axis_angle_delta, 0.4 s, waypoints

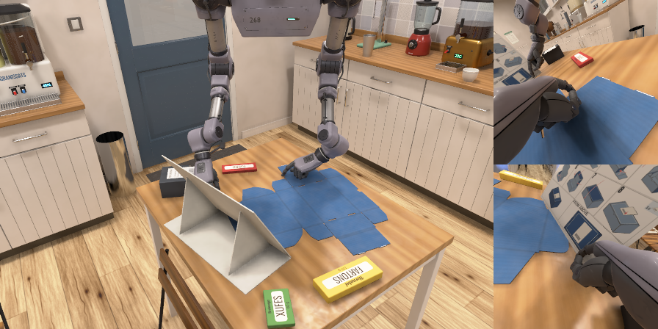R 212 -219 16, -7 26 -96, 100 3 -6, 0, tips 32 78 95, 26 110 121, 5 40 64, -11 37 59, -27 36 55. L 47 98 -4, -15 -17 -97, -20 97 -14, 0, tips 32 -78 95, 27 -113 120, 5 -40 63, -11 -38 59, -27 -36 55. Base. Camera 1311 73 810, -85 -13 -51, -13 99 -4

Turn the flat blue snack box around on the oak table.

right position: 0.0 0.1 0.0; thumb: 0.0 0.0 0.0; index: 0.0 0.1 0.0; middle: 0.0 0.0 0.0; ring: 0.0 0.0 0.0; little: 0.0 0.0 0.0
left position: -0.7 1.0 0.0; rotation: 0.93 0.23 -0.30 0.3; thumb: 0.0 0.0 0.0; index: 0.0 0.4 0.2; middle: 0.0 0.1 0.0; ring: 0.0 0.0 0.0; little: 0.0 0.0 0.0
base: 0.0 0.0 0.0
